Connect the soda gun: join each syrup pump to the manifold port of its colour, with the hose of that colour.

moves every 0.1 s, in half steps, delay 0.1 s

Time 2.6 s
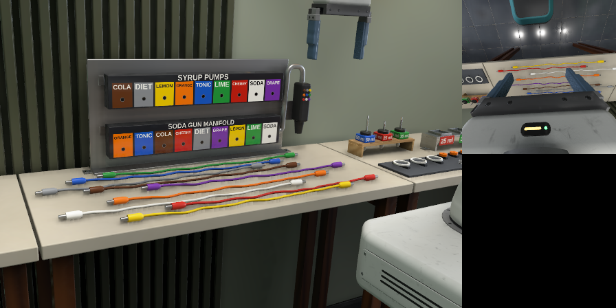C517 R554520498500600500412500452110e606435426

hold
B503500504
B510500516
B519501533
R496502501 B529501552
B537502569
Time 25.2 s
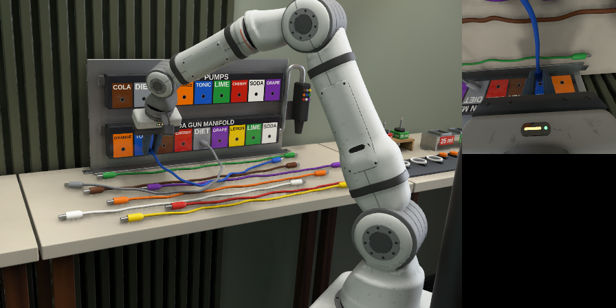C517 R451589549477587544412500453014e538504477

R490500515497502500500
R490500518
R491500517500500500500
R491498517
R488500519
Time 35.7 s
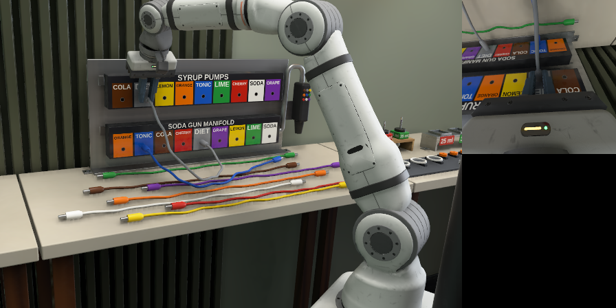C517 R448556555480589540411500454014e536506480

hold
R488500522
R493500513
R497500506
R500498500
R500498497
hold
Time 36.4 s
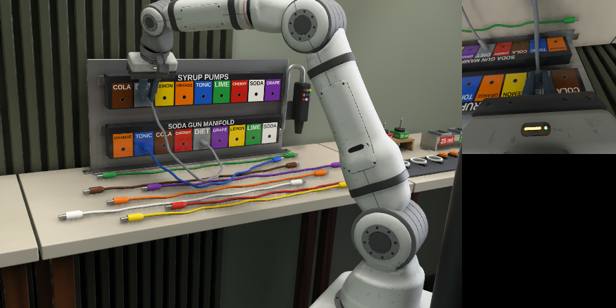C517 R448557555478588543411500454014e538504478

hold
R500498497500500500510
hold
hold
hold
hold
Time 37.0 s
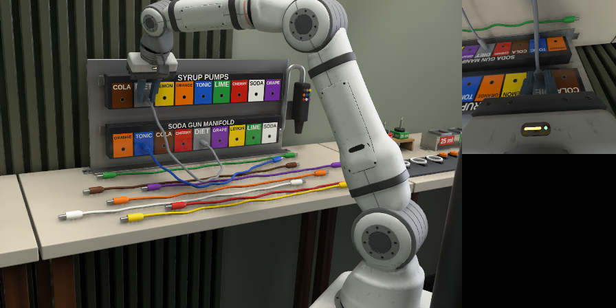C517 R448556555477587543411500454024e538504478

hold
R506484492
R515456481
R541458486500510500500
R578494509500526500500
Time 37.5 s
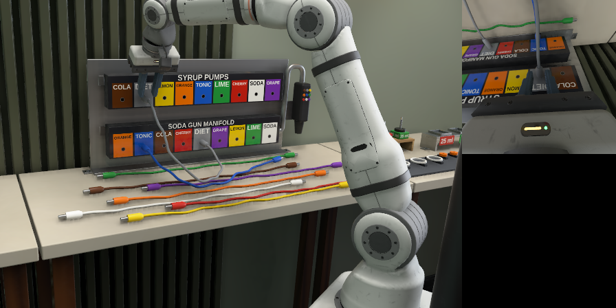C517 R452550552479587544410500456024e542502475

R601530534500538500500
R609546546500542500500
R609554548501542499500
R608556550501540499500
R608556550500540500500
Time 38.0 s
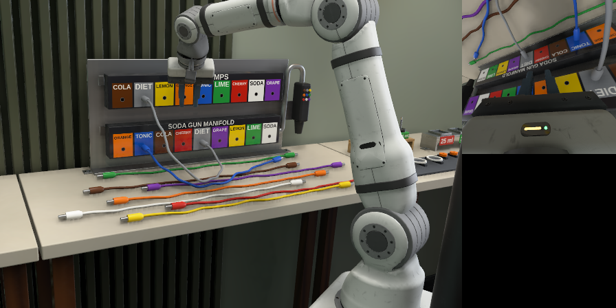C517 R480562564496587549400500492024e552498474

R608554550500542500500
R608556547501542499500
R606556548501542499500
R606554548501542499500
R606554548501540499500
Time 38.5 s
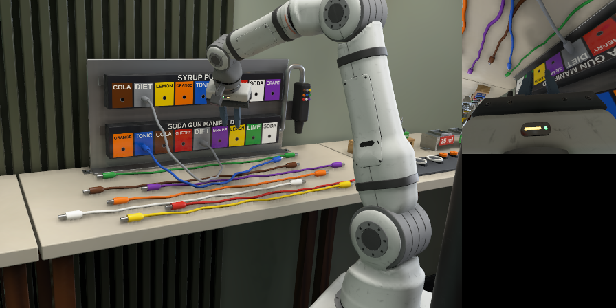C517 R506576576513587548404499527024e555499478

R606556548500540500500
R606556548500540500500
R594548541500536497500
R574538532500530497500
R548524521501520499500
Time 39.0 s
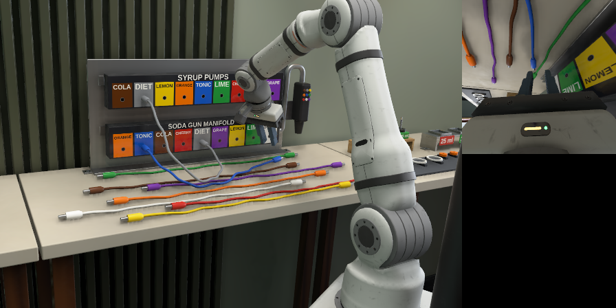C517 R534590589529587540419500559024e557502489

R521510510
hold
hold
hold
hold
R500524500
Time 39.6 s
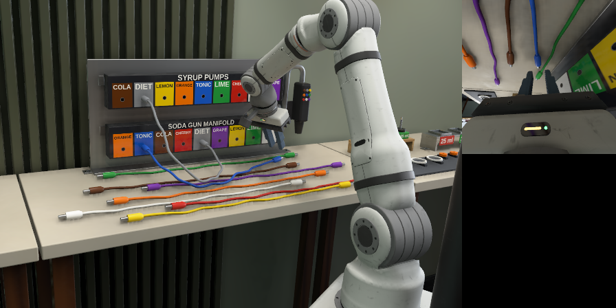C517 R538593591532586539423500564024e557503493

R500548500
R500554500
R501542499
R500522500
R500506500
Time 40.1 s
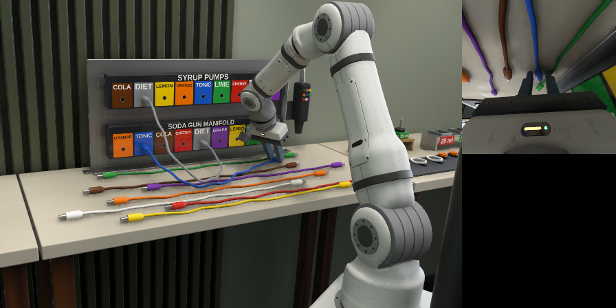C517 R538603591532586539423500564024e555506496

hold
R500500500499500501476
hold
R500500500500500500500
hold
hold
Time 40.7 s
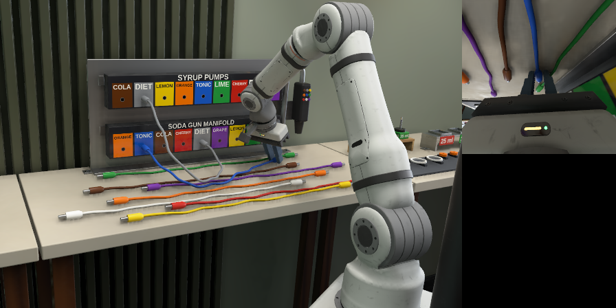C517 R538603591532587539423500564015e555506496

hold
hold
hold
R497468494500496500500
R493432484501488499500
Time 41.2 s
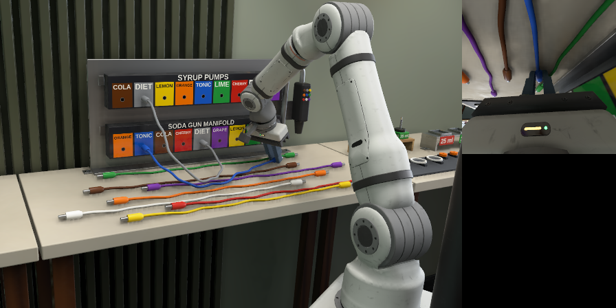C517 R538603591532587538423500564014e555506496

R483406461504474499500
R472400444506460497500
R467396433506452497500
R465398431506450497500
R459402434506448497500
